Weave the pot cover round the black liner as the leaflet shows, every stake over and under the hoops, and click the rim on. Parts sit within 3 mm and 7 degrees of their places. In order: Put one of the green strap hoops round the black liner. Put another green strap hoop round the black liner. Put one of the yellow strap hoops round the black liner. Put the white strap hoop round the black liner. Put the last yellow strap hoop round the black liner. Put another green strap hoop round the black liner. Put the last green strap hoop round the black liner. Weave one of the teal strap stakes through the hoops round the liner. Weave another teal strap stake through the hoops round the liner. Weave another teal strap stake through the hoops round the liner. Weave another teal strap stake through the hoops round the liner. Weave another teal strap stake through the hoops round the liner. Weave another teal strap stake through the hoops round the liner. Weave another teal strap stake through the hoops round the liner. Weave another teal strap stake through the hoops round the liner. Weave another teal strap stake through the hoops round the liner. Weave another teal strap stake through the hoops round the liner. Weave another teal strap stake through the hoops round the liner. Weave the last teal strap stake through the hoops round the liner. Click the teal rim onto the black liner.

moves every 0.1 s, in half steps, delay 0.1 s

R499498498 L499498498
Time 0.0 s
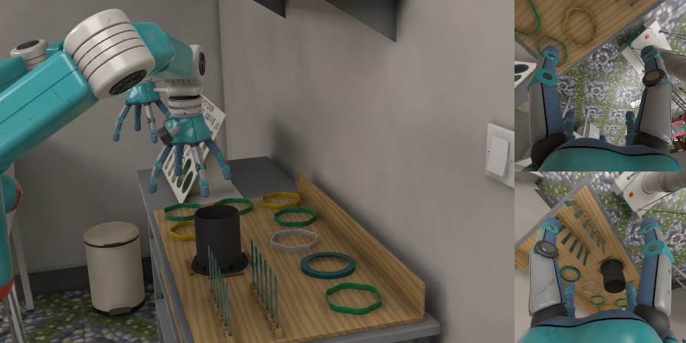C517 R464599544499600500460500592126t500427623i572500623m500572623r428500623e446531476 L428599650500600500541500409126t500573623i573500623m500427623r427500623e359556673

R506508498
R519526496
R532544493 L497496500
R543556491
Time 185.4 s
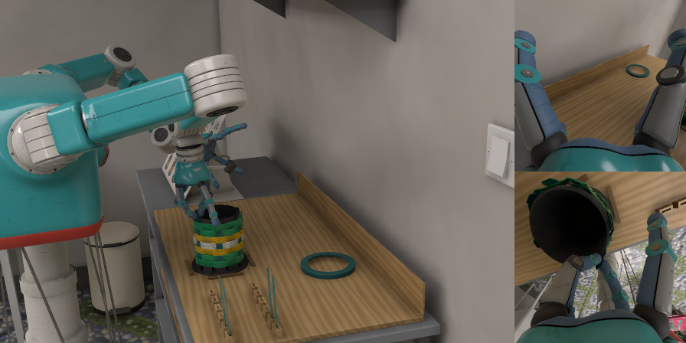C517 R459635601503600503417504444001t500492623i579500620m500507623r414500617e477553536 L480625682588514455477430432126t500594609i592500611m500406610r405500609e395570746

Ri511500493m500508500r495500496
Ri511500493r493500494
Rt500498500i511500492m500503500r493500495
Ri508500494r494500495
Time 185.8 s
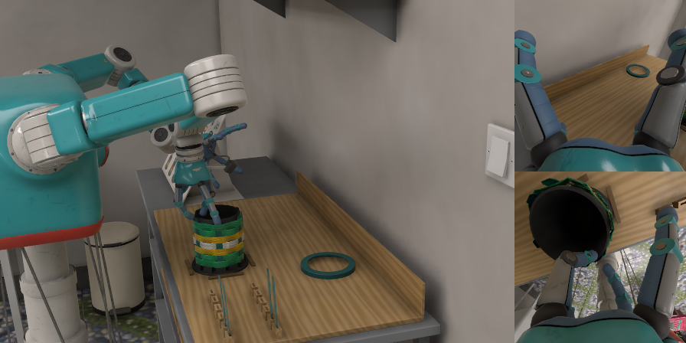C517 R459635601503600503417504444016t500485623i590500614m500515623r410500614e477553536 L480625682588514455477430432126t500594609i592500611m500406610r405500609e395570746

Ri506500495r494500495
Ri504500497
hold
Rr499500499
hold
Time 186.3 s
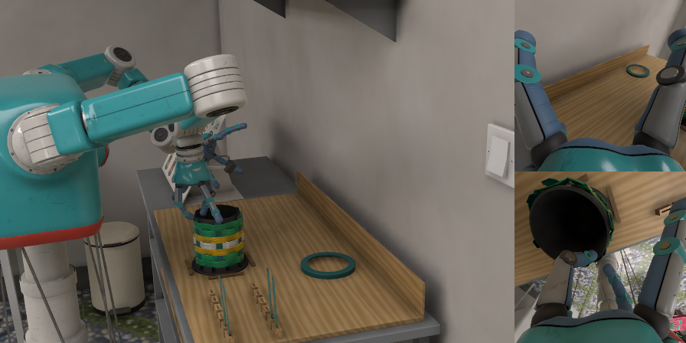C517 R459635601503600503417504444017t500485623i596500609m500515623r404500609e477553536 L480625682588514455477430432126t500594609i592500611m500406610r405500609e395570746

R497486500
R499466498r499500499
R503462480498504501500
R509474448498508501500e483480443
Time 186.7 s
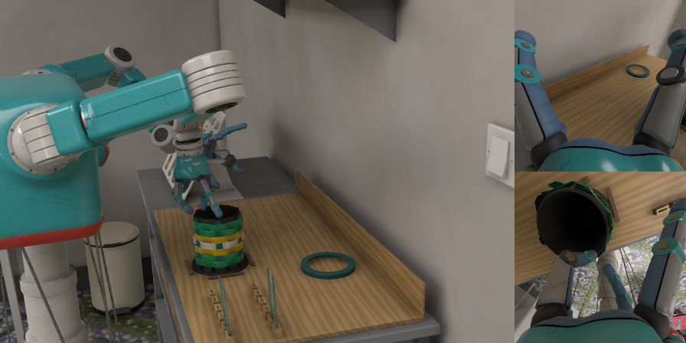C517 R460631601503600503417504444017t500485623i596500609m500515623r405500610e477551536 L480625682588514455477430432126t500594609i592500611m500406610r405500609e395570746

R519488421500510500500e475488416
R523498406500514500500e468498399
R522502402500514503500
R523504403498514501500
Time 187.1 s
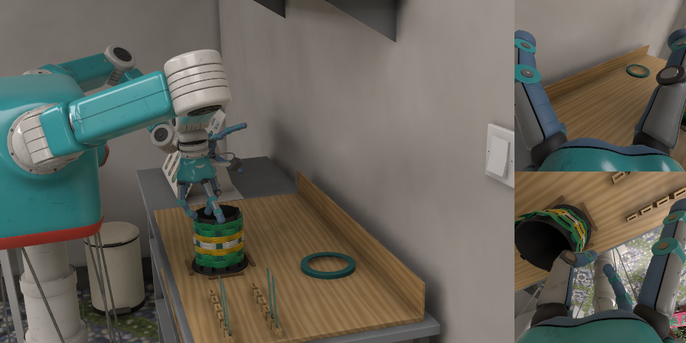C517 R464629583502600502412503452017t500485623i596500609m500515623r405500610e471549518 L480625682588514455477430432126t500594609i592500611m500406610r405500609e395570746

R525504402498514501500
R524502401498514501500
R524502401498514501500
R522504402498514501500
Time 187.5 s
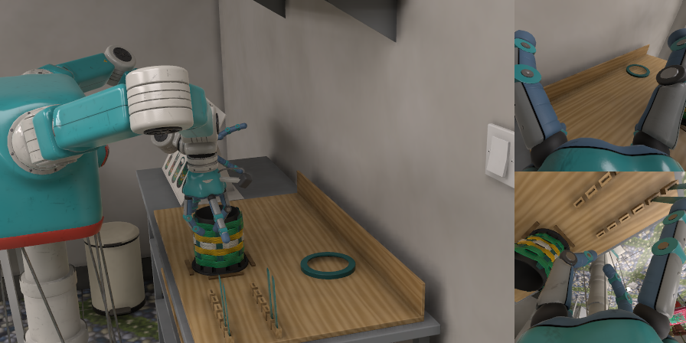C517 R469631561501600501408502462017t500485623i596500609m500515623r405500610e458551496 L480625682588514455477430432126t500594609i592500611m500406610r405500609e395570746

R523504403498516501500
R525502402498516501500
R522504409498512501500
R517508423498510501500
